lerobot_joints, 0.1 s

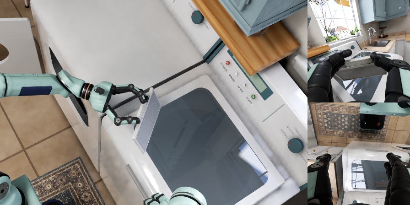R joints -34 16 -18 53 -87 160 -151, 470 -245 1297, 0 0 -100, 0 100 0, 152, tips 0 -92 177, 15 90 178, -15 90 178. L joints 31 6 24 118 78 59 -68, 624 154 1197, 65 -76 -1, -75 -65 -14, 61, tips 0 44 176, 15 -28 176, -15 -52 178. Torso joints 392. Camera 208 -288 2525, 32 29 -90, 84 -53 13
{"right_j1.pos": -34.3, "right_j2.pos": 15.7, "right_j3.pos": -17.9, "right_j4.pos": 53.2, "right_j5.pos": -86.8, "right_j6.pos": 160.1, "right_j7.pos": -150.6, "right_grip.pos": 100, "right_thumb_x.pos": 0.0, "right_thumb_y.pos": -91.8, "right_thumb_z.pos": 176.7, "right_index_x.pos": 15.2, "right_index_y.pos": 90.1, "right_index_z.pos": 178.2, "right_middle_x.pos": -15.2, "right_middle_y.pos": 90.1, "right_middle_z.pos": 178.2, "left_j1.pos": 31.3, "left_j2.pos": 6.4, "left_j3.pos": 23.7, "left_j4.pos": 117.6, "left_j5.pos": 77.6, "left_j6.pos": 59.3, "left_j7.pos": -67.7, "left_grip.pos": 40, "left_thumb_x.pos": 0.0, "left_thumb_y.pos": 43.6, "left_thumb_z.pos": 176.2, "left_index_x.pos": 15.2, "left_index_y.pos": -28.2, "left_index_z.pos": 175.6, "left_middle_x.pos": -15.2, "left_middle_y.pos": -51.6, "left_middle_z.pos": 178.3, "t1.pos": 391.8}

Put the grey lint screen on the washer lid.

{"right_j1.pos": -34.3, "right_j2.pos": 15.7, "right_j3.pos": -18.0, "right_j4.pos": 53.1, "right_j5.pos": -87.1, "right_j6.pos": 160.5, "right_j7.pos": -151.1, "right_grip.pos": 100, "right_thumb_x.pos": 0.0, "right_thumb_y.pos": -91.7, "right_thumb_z.pos": 176.7, "right_index_x.pos": 15.2, "right_index_y.pos": 90.1, "right_index_z.pos": 178.2, "right_middle_x.pos": -15.2, "right_middle_y.pos": 90.1, "right_middle_z.pos": 178.2, "left_j1.pos": 29.0, "left_j2.pos": 15.1, "left_j3.pos": 27.5, "left_j4.pos": 113.2, "left_j5.pos": 83.4, "left_j6.pos": 54.2, "left_j7.pos": -72.8, "left_grip.pos": 31, "left_thumb_x.pos": 0.0, "left_thumb_y.pos": 26.9, "left_thumb_z.pos": 173.2, "left_index_x.pos": 15.2, "left_index_y.pos": -28.3, "left_index_z.pos": 175.6, "left_middle_x.pos": -15.2, "left_middle_y.pos": -26.4, "left_middle_z.pos": 175.2, "t1.pos": 391.4}
